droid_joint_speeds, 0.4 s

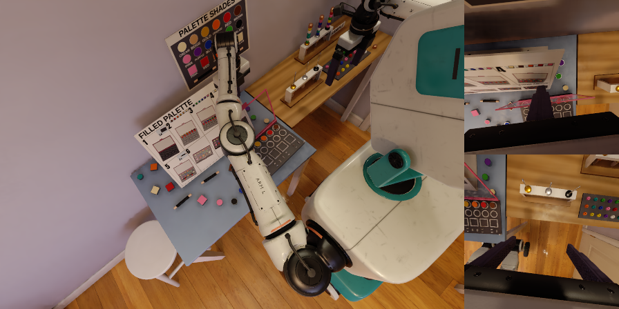R joints 113 67 -89 107 -75 108 -137, 400 -340 231, 0 0 -100, 0 -100 0, 128. L joints 101 -9 -89 28 95 -99 43, 596 12 187, 0 1 -100, 10 -100 -1, 0. Torso joints 275. Base. Camera 115 289 857, 41 -16 -90, -60 -79 -13

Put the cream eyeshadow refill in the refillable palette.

[0.00, 0.00, 0.00, 0.00, 0.00, 0.00, 0.00, 0.00, 0.07, 0.41, -0.04, 1.00, 0.17, 0.05, 0.60, 1.00, -0.001, 0.000, 0.000, 0.000]
